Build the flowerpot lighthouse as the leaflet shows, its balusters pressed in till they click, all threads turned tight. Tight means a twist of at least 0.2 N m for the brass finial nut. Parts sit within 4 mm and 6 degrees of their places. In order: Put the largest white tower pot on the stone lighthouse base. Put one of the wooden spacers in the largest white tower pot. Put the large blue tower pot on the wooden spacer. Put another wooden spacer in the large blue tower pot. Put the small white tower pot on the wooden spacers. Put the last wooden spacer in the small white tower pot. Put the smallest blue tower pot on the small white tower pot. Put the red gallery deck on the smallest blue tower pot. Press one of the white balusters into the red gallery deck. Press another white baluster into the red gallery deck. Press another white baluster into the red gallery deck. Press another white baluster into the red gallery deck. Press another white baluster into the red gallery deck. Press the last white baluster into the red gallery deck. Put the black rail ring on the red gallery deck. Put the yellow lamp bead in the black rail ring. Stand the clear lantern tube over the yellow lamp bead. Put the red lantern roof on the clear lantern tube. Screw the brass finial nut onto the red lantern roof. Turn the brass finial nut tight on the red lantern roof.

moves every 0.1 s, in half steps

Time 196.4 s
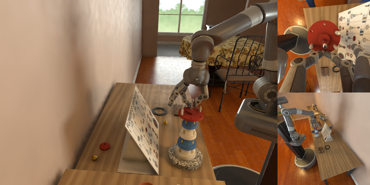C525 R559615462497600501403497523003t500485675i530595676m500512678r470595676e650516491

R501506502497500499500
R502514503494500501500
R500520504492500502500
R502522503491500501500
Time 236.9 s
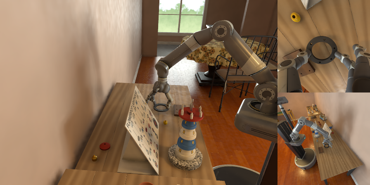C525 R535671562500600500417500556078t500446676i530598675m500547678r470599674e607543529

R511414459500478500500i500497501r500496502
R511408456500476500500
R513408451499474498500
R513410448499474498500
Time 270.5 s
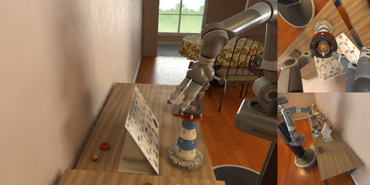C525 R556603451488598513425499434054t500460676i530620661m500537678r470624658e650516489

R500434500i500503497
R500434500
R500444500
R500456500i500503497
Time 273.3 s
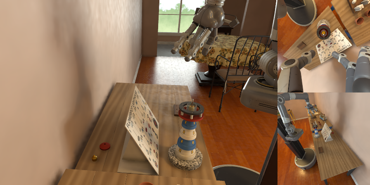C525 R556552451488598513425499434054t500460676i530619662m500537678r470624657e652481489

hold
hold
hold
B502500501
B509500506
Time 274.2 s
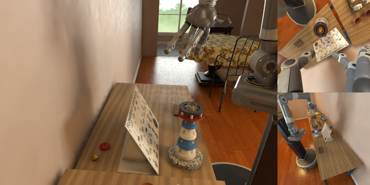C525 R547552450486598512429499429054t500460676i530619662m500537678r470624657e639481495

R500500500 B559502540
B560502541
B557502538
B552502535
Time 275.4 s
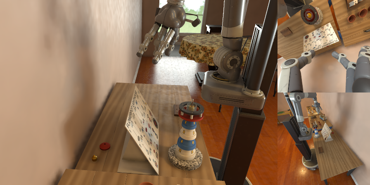C525 R520552446485598509444499417054t500460676i530619662m500537678r470624657e603481507

Rt500495502m500506501
Rt500479505i500505496m500521504
Rt500463504m500539503
Rt500452498i500502498m500543499
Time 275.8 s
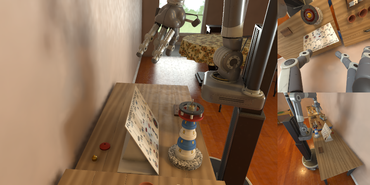C525 R520552446485598509444499417089t500444680i530623658m500557682r470624657e603481507

Rt500466497m500534496
Rt500480496
Rt500489497
hold
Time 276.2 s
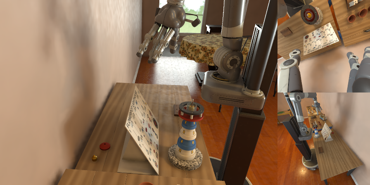C525 R520552446485598509444499417152t500411678i530624657m500589679r470624657e603481507

Rt500500499m500498500
R492502502500506500500t500511500m500489500
R482508506499512498500t500512500m500489500
R471514510499518498500t500509499m500490499
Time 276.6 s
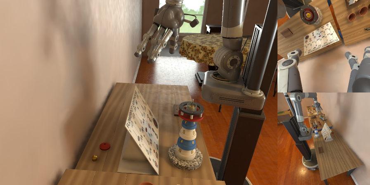C525 R519552446485598510442499419146t500414677i530624657m500583679r470624657e600481507

R464516514499522498500t500508499m500490499
R455520518497528499500t500507499m500490499
R443524522497534499500t500507499m500489500
R434528523497536499500t500507499m500488500
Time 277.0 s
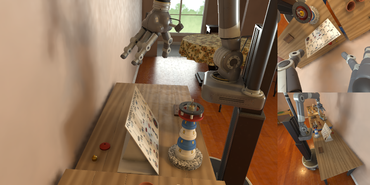C525 R508557450489599511425499434121t500425676i530624657m500569678r470624657e591483506

R432530522497534499500t500507499m500488500
R430532523497534499500t500508500m500488500
R426532525496536500500t500508500m500488500
R426534525496536500500t500509500m500488499
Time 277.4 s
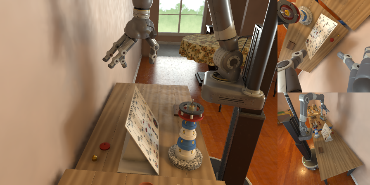C525 R493564455493599511410499457099t500433676i530624657m500555678r470624657e576488506

R431534525496534500500t500509500m500488494
R434536523496534500500t500510500m500488488
R439538522497536502500t500510500m500494492
R445542521498536501500t500510500m500496493
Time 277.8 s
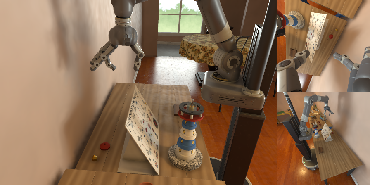C525 R478572460497599510401498484073t500443676i530624657m500539668r470624657e564494505

R449546521497534502500t500509499m500497494
R455552518497534502500t500512491
R461556516497536502500t500512487
R467570515497536502500t500510489m500499500
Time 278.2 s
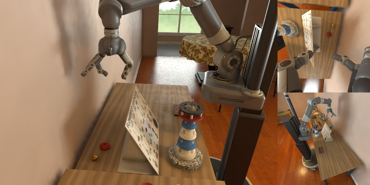C525 R469582463499600509400498508059t500454672i530624657m500536663r470624657e554501504

R470584513497534502500t500504500i500498502m500495499r500498502
R473594514497532502500t500499501i500500499m500500499r500501500
R477600512498530504500t500501496m500501500
R480602509498528504500t500500499i500499500m500499499r500499501
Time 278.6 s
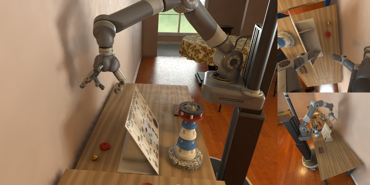C525 R461604466500600507407498537051t500461665i530623658m500535662r470625657e546508504

R482600508498528504500t500498499i500502499m500501500r500499500e465534507
R485602509498526504500t500500497i500501500m500501500r500501499e465538507
R485604509497524502500i500501500r500503497
R486602508497524502500t500501497r500503497
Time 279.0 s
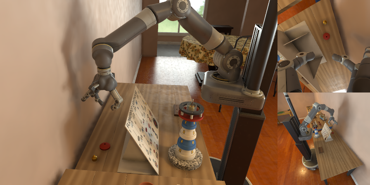C525 R458627468501600505416498555051t500462661i530625657m500536662r470622659e538517504

R485602506498524504500r500504497
R486602508499524505500
R488602507498522504500r500503497
R488600507498522504500
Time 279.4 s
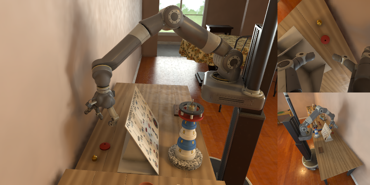C525 R455650470500600504428497569051t500461660i530624658m500536662r470625657e530528502

R487598505498522504500
R490590506499520503500
R491580505499516503500
R493566504499512503500
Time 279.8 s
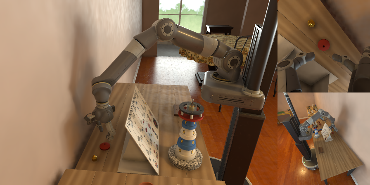C525 R452670471499600503440497580051t500461660i530624658m500536662r470625657e524541500

R495556503499508503500
R498540501499504503500
R500528500
R500514500
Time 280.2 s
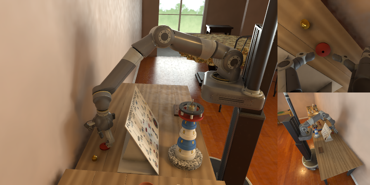C525 R451680471498600503443497582051t500461660i530624658m500536662r470625657e522547499

R500506500
hold
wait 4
R500502500
R502506499e498504508
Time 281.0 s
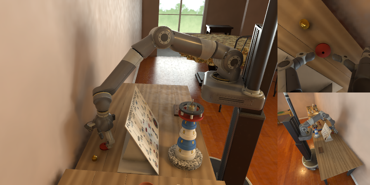C525 R451681471498600503443496582051t500461660i530624658m500536662r470625657e522548499

R503510498
R503510498
R502510496
R501512497
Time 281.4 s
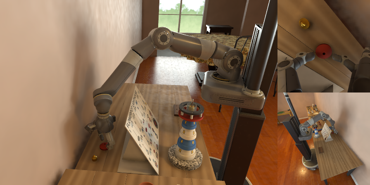C525 R452683471498600503443496582051t500461660i530624658m500536662r470625657e521549499

R500512500
R500512500
R500510500
R500510500
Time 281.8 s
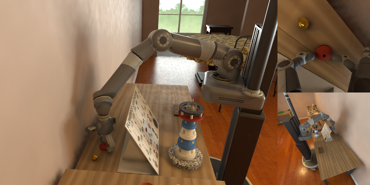C525 R452686471498600503443496582051t500461660i530624658m500536662r470625657e521551499

R501510502
R501510502
R500510500
R500508500
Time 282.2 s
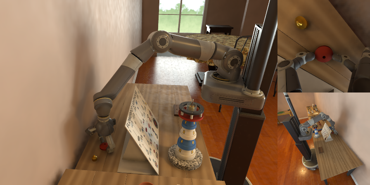C525 R452688471498600503443496582051t500462660i530624658m500536662r470625657e521553499

R500500500
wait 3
Rm500499501
Rt500501500
Rm500499500
Rt500503499i500500499m500496499r500498502
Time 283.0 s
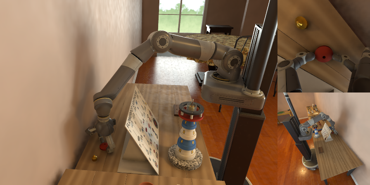C525 R452688471498600503443496582051t500462660i530624658m500536663r470625657e521553499

Rt500504499i500497502m500494498r500493506
Ri500495504
Ri500497503r500492506
Ri500499501r500492506
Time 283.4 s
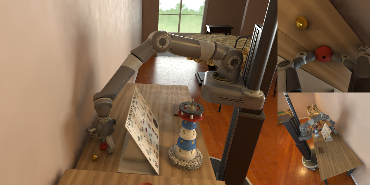C525 R452688471498600503443496582049t500463660i530615665m500535662r470618662e521553499

Rt500503499r500492505
Rr500493505
hold
hold
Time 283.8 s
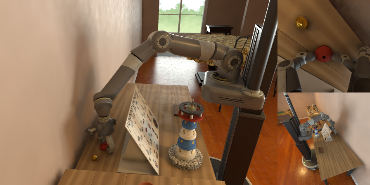C525 R452688471498600503443496582049t500463659i530616664m500535662r470609669e521553499

hold
R500488500
R500472500
R502454499t500503499i500499501r500499501
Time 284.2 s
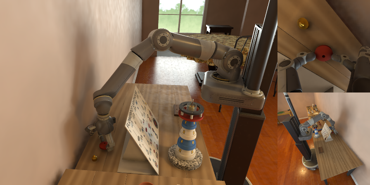C525 R452684471498600503443496582046t500464659i530616664m500533662r470609669e521551499

R506440499i500498501m500496498r500497501
R508422498t500503499i500497502m500495498r500496502
R507408496t500504499i500496503m500494498r500495503
R509398495i500492505m500494498r500493504
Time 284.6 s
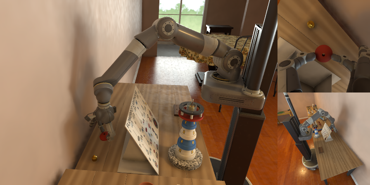C525 R453669470497600503443496582046t500464659i530613666m500533661r470605671e526538500

R511396496r500492504
R511396496i500495503
R511396496i500494503r500495502e535442512
R514394496i500494503
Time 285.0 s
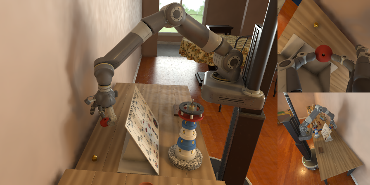C525 R456643469497600503443496582046t500464659i530604672m500533661r470597675e534523501

R519396496
R526398494i500494503
R534402491
R545406490501498497500i500495502r500499501
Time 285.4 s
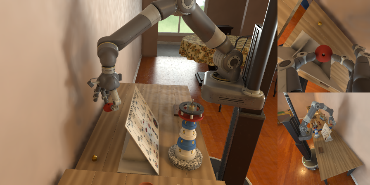C525 R463621467497600503443496582046t500464659i530598675m500533661r470596676e544510503

R556412488501496497500
R568424485500494500500
R580434483
R589444482501496497500
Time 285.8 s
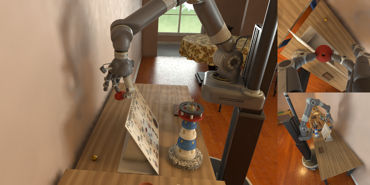C525 R479604464497600502440496580046t500464659i530595676m500533661r470595676e559497504

R594456482501494497500
R595464481501492497500
R600466480501492497500
R600466480501494497500
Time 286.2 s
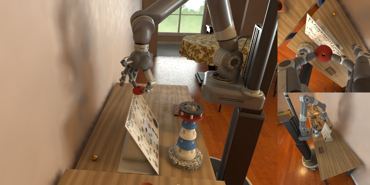C525 R500596460497600503436496577046t500464659i530595676m500533661r470595676e577488505

R600470480501494497500
R600474480501492497500
R602478479499492498500
R604486480500492500500
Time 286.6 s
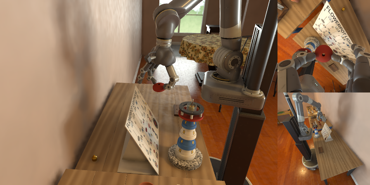C525 R522591456497600502432496573046t500464659i530595676m500533661r470595676e596482507

R605496482502492499500
R603506481501492497500
R598516484501494497500
R588522487499496498500
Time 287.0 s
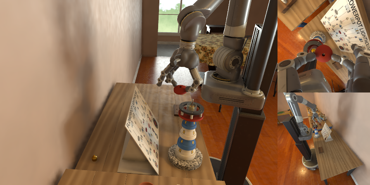C525 R545593452497600503428496569046t500464659i530595676m500533661r470595676e612480509

R576524490499496498500
R559526493501496497500
R544526495
R524526497499498498500
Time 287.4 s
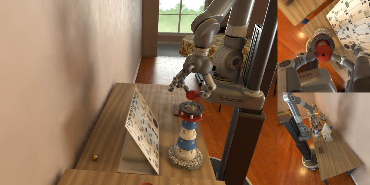C525 R556598451497600503426496568046t500464659i530595676m500533661r470595676e619480510

R508522498
R500514500
hold
hold
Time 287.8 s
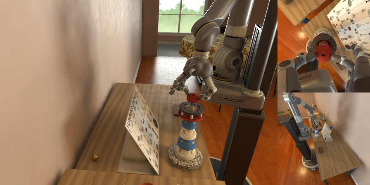C525 R557601451498600502426497567046t500464659i530595676m500533661r470595676e617480510

hold
hold
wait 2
R499500503495500503500
R499500503486500508500
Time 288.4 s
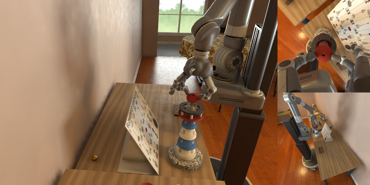C525 R556601451497600501426497567046t500464659i530595676m500533661r470595676e618480510

R503500505481502511500
R504500507478502513500
R501500506479500512500
R500500504485500509500
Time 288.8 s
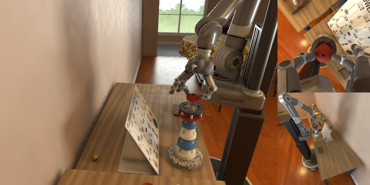C525 R557601452488598486427501568046t500464659i530595676m500533661r470595676e630482515

R499500503486500508500e523506523
R501502502488500507500e508502533
R502504503
R501508502
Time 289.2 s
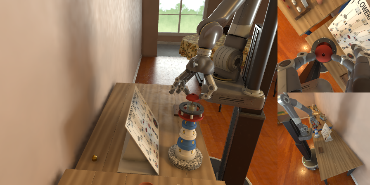C525 R557601452483596478427503568046t500464659i530595676m500533661r470595676e633482520

R499510498
R499508498
hold
R501502502
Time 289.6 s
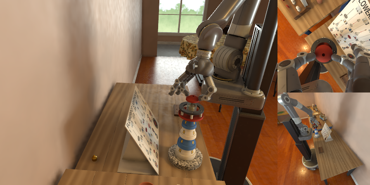C525 R557603452483596478427503568046t500464659i530595676m500533661r470595676e632482519

hold
hold
R500514500
R500526500
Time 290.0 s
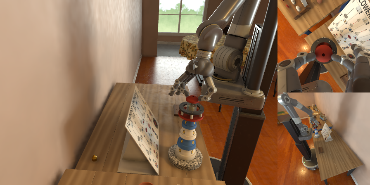C525 R557604452483596478427503568046t500464659i530595676m500533661r470595676e631482519

R497522499
R499512498
R499504498
hold
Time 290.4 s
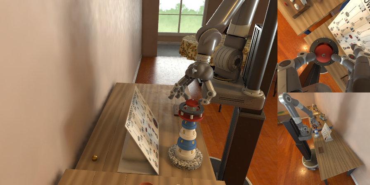C525 R557608452484596478427503568046t500464659i530595676m500533661r470595676e628481517

hold
hold
R500502500
R500506500e497508502
R500508500e498510501
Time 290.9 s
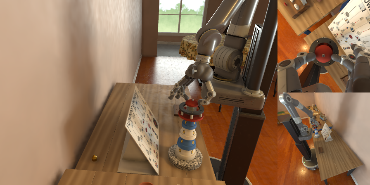C525 R557609452483596478427503568046t500464659i530595676m500533661r470595676e628482517

Re500508500
hold
R500500500
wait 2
Rt500503499m500496499
Rt500501500m500499500
Rt500499502m500501502
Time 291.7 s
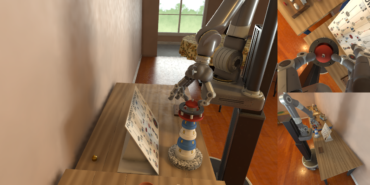C525 R557609452483596478427503568046t500464659i530595676m500533661r470595676e628482518

Rt500498503m500502504
Rt500495506i500502499m500504506r500502499
Rt500495506i500510495m500505506r500510495
Rm500503504
Ri500515491m500502502r500516491
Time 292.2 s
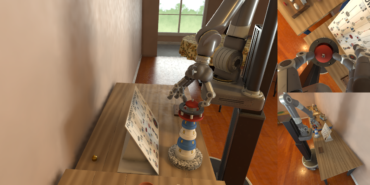C525 R557609452483596478427503568057t500458666i530602673m500539669r470602673e628482518

Ri500517489m500501501r500516489
Ri500517489m500501500r500515489
R500496500t500500499i500512491m500501500r500512491
R500484500i500507494r500508493
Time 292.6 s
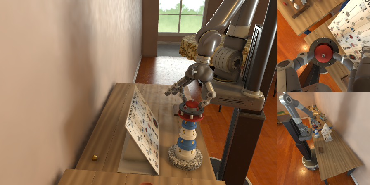C525 R557609452483596478427503568059t500458667i530620661m500540669r470619661e628482518

R496470500500498500500m500501500r500505496
R476462498502490499500i500503498
R451462496503482498500r500504496
R425468491505474497500r500504497
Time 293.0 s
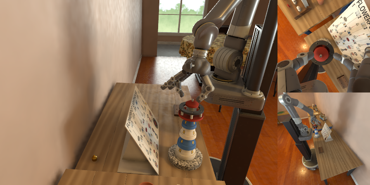C525 R551601451485596478422502562059t500458667i530625657m500540669r470622659e627482518

R410472489505468497500
R402476488505466497500
R397480491503466498500r500501499
R395486492504466500500
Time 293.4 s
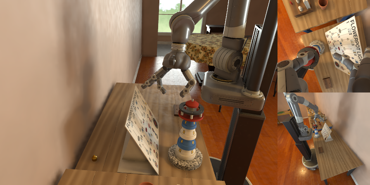C525 R530596449494598479409503541059t500458667i530625657m500540669r470625657e608481510

R395490492504464500500
R395494492504464500500
R392498494505466501500
R393504496505466501500
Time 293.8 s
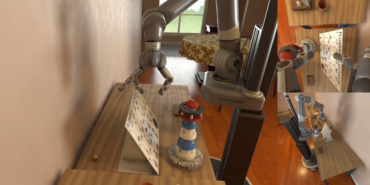C525 R507594447500598482401502514059t500458667i530625657m500540669r470625657e586486502

R396510497505466501500
R400514499504466502500
R402516500504466502500
R407522499505464504500
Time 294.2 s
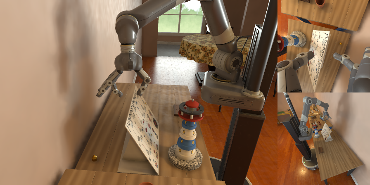C525 R484597447504599486401502487059t500458667i530625657m500540669r470625657e565496497

R411534499505464504500
R421552500505466504500
R429568502505466504500
R437580500505466504500
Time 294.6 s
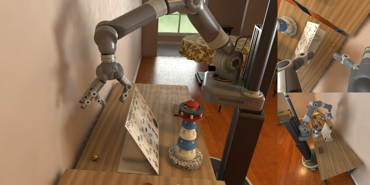C525 R466608447506599492408502461059t500458667i530625657m500540669r470625657e548510493

R446588499503466505500
R455596499503468505500
R462598499503470505500
R467600499503472505500
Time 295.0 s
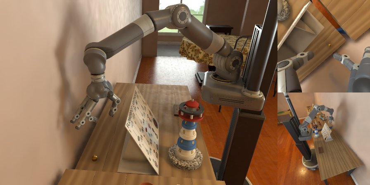C525 R456629447505600496421502439059t500458667i530625657m500540669r470625657e536525490

R469600499501472506500
R471600498501472506500
R472600500503474505500
R471600498503474505500
